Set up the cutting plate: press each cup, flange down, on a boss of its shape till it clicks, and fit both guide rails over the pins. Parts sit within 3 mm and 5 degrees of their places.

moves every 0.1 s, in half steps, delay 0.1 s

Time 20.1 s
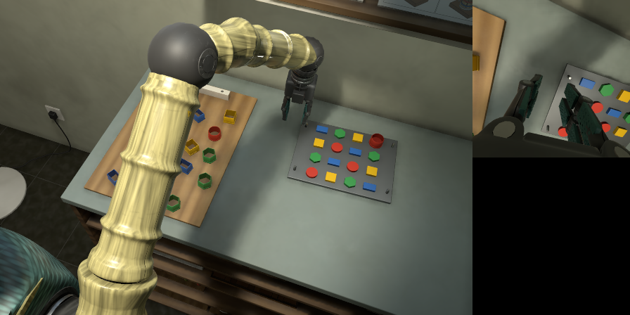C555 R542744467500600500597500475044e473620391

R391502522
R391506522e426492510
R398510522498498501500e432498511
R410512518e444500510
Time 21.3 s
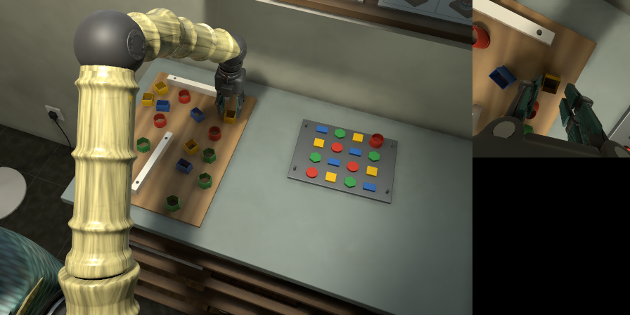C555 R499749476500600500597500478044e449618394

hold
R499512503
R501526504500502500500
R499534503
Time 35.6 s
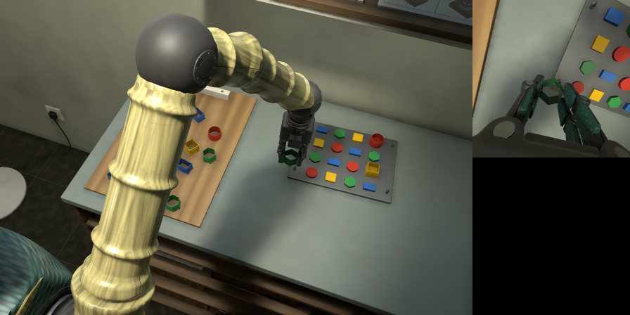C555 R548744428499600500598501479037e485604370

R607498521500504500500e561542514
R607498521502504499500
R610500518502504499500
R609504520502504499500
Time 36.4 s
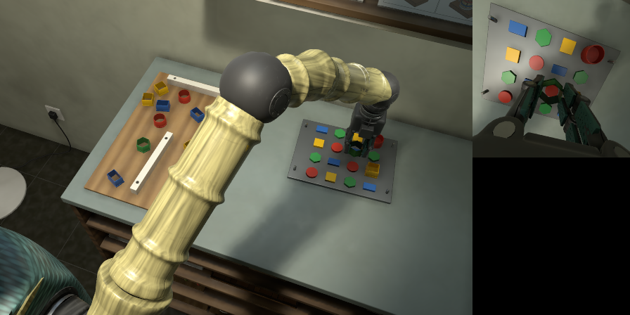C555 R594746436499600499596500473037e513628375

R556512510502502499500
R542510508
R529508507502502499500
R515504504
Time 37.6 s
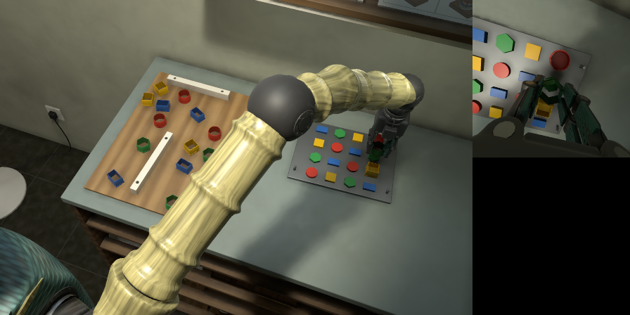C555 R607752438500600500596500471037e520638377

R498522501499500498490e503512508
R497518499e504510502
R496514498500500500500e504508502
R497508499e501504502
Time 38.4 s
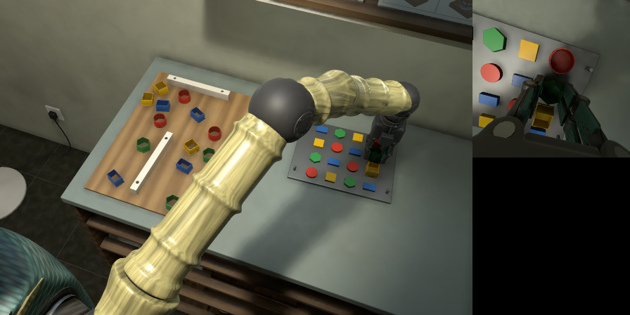C555 R607757438500600500596500471037e521641378

R498536501
hold
R500532500
R500514500
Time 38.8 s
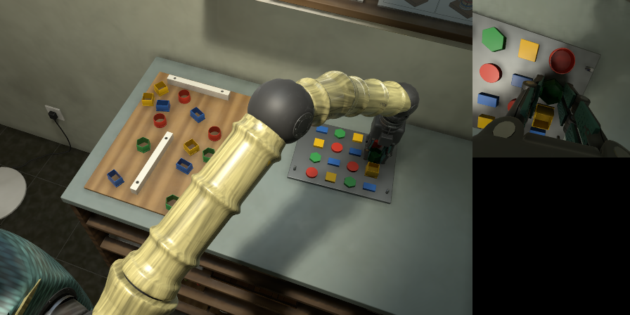C555 R607758438501600500596499471037e521642378

R500496500
R498494501
R498492501
hold
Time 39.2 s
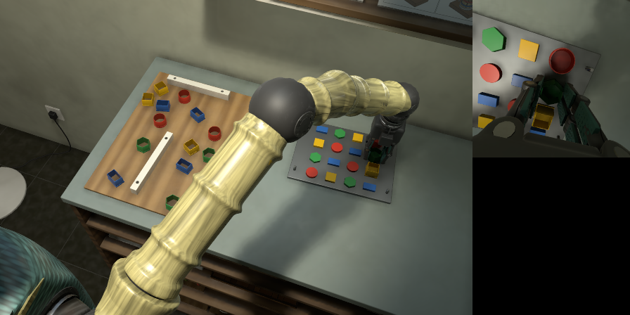C555 R607758438500600500596500471037e521641378

hold
R498492501500500500510
R498492501500500500509
hold
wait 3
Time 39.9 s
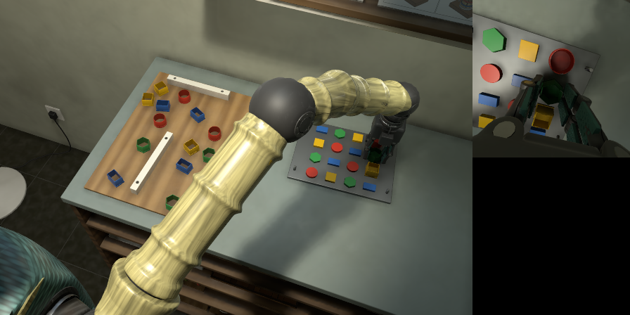C555 R607757439500600500596500471046e521640378

R499498498
R499492498
R497482499
R497470499
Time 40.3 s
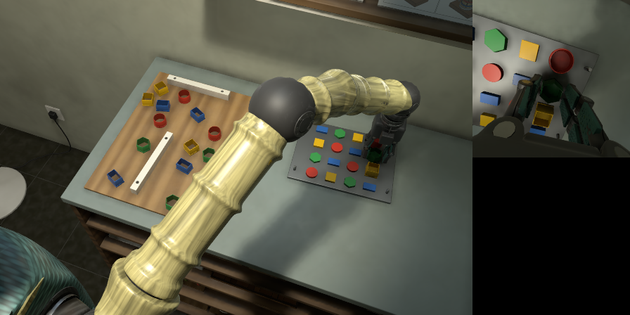C555 R607756438500600500596500471046e520639377

R491466501
R478464503
R459468507500500500503
R438476509
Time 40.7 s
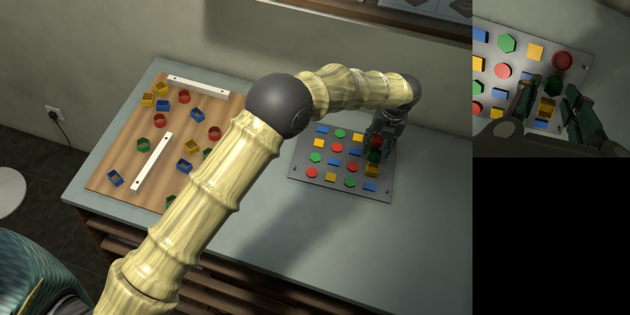C555 R604749439500600500596500471046e516633376

R420484514e445458512
R405488517e435456516
R396490519498498501500e431456514
R393492518
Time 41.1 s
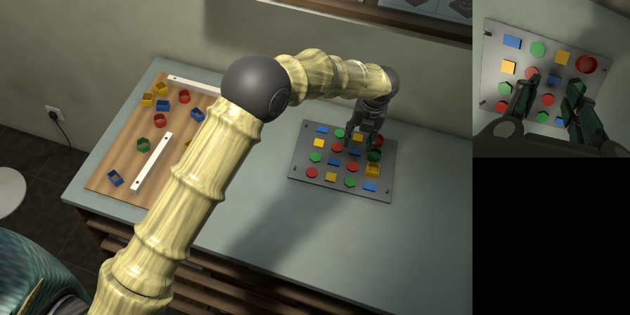C555 R586746442500600500596500471049e503624379

R393494518
R393496518
R395496517500498500500
R395498517
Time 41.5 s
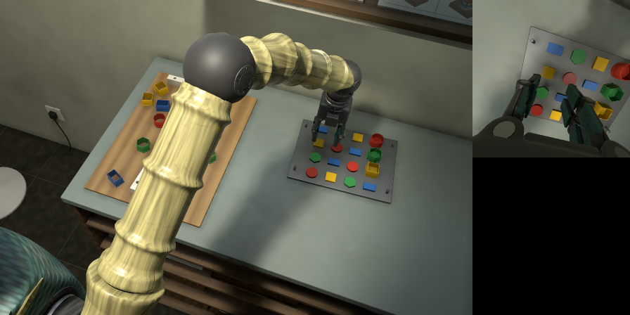C555 R564745446500600500596500472049e488616380

R395496517e429476510
R393498518e428480511
R394498520e430482507
R395496517e433482505
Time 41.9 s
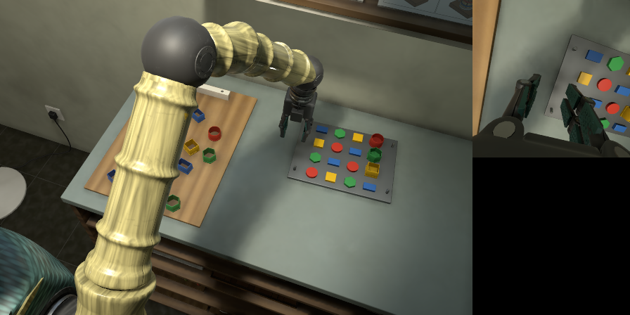C555 R541744450501600500596499473049e473611382

R395498517498498501500e433484505
R396500519e433488505
R395504517e433492505
R395506517e433494505
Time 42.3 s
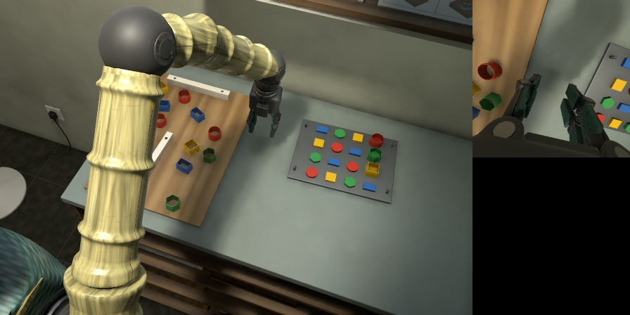C555 R518744454501600500596499473049e457608383

R402508517e437498505
R413512514e447502505
R428514511501498502500e465500502
R439514511e489498498
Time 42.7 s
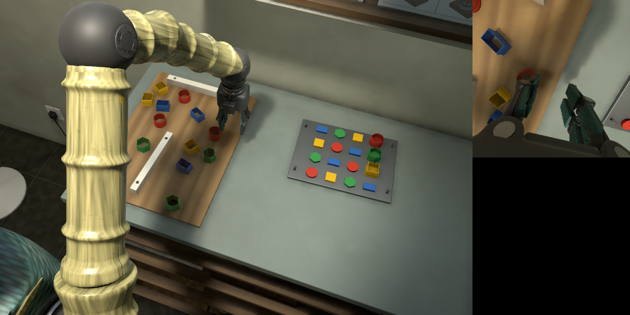C555 R497746457501600500596499474049e445608384

R451514507e501498497
R463512506e496502501
R476506504
R490502502
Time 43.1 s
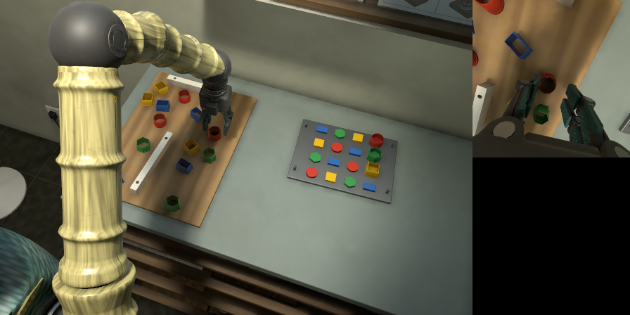C555 R488749459500600500597500474049e444608384

hold
hold
hold
R498512501
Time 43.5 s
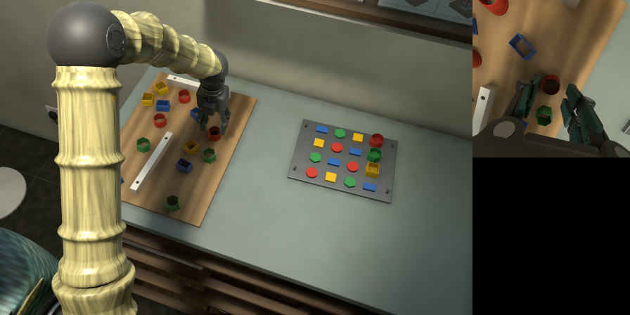C555 R487749459500600500597500474049e444608384

R498526501
R500534500
R500532500
R500522500500500500500
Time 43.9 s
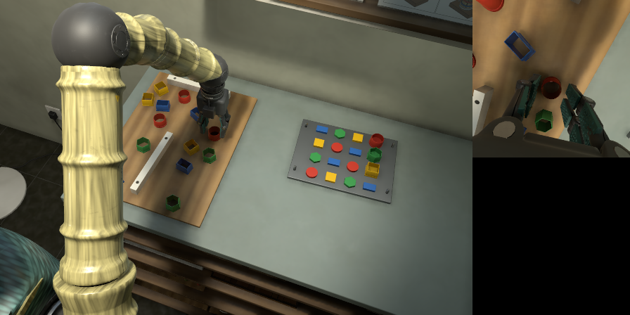C555 R487755459500600500597500474049e445611387

R500516500
hold
R499504498
R499500498500500500488
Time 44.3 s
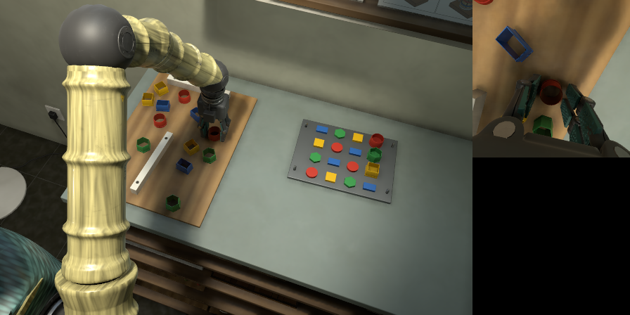C555 R487758459500600500597500474049e446612388

hold
hold
hold
R500498500
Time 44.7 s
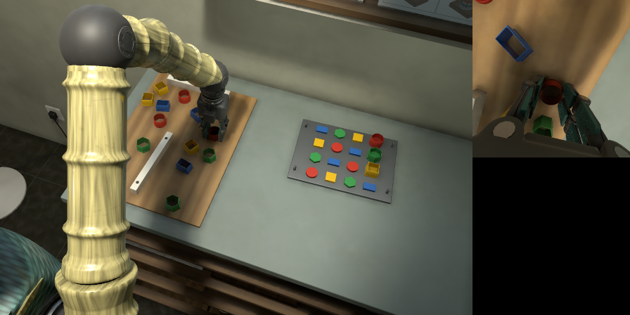C555 R487758459500600500597500474038e446612388

R500492500
R500484500
R500474500
R502466499
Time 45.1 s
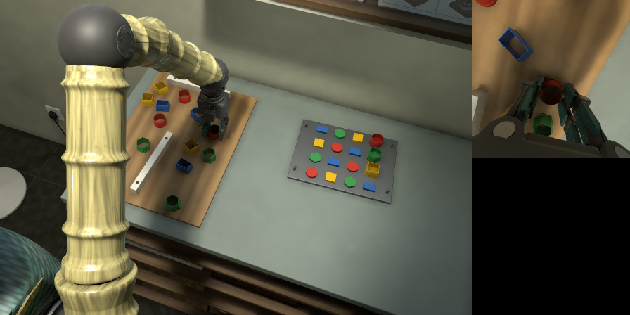C555 R487755459500600500597500474038e446610387

R513460498
R528460495
R549470493
R565482492
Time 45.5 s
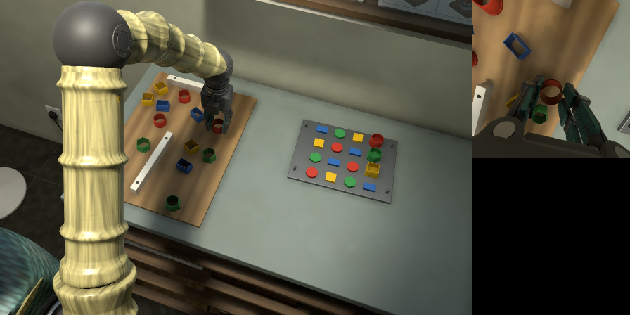C555 R493747458500600500597500474038e448607383

R582490489e546502500
R594492488500502500500
R599494488
R600496486
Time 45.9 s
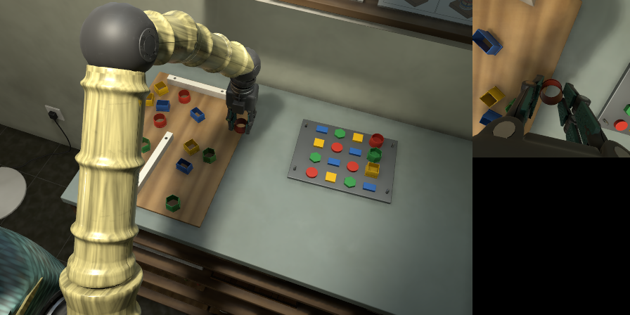C555 R513745456500600500596500473038e460608382

R600494486
R599496485
R597496486
R600496486499502498500
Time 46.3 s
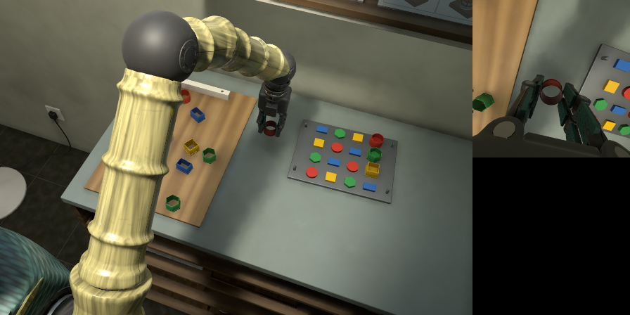C555 R535744453499600500596501473038e475610381

R600498486e557522497
R600500486502502499500e557524497
R597504486
R597506486
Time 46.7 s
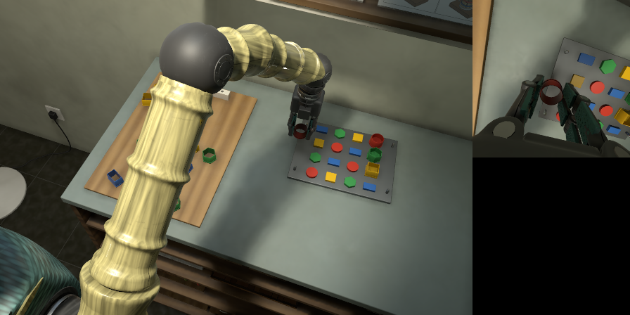C555 R557744450499600500596501472038e489615380

R587512488
R576512491
R562512491499502498500
R550510492
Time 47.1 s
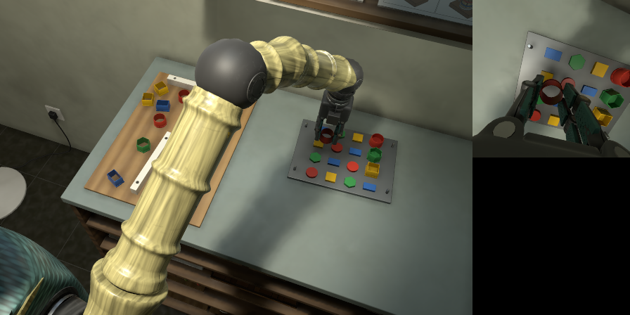C555 R574747447499600499596500472038e501622379

R538510495
R529510497502500499500
R516504499
hold
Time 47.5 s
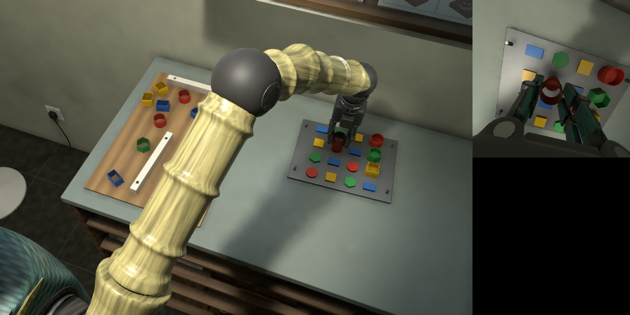C555 R581750447500600500596500471038e505626379

hold
hold
hold
R498512501
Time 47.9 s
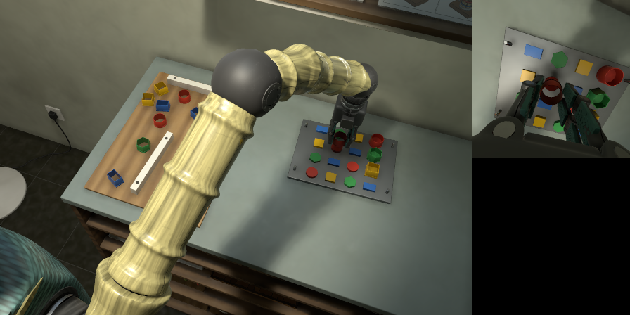C555 R580749447500600500596500471038e505626379

R498522501500500500490
R498526501500500500490
R498524501500500500490
R499518498
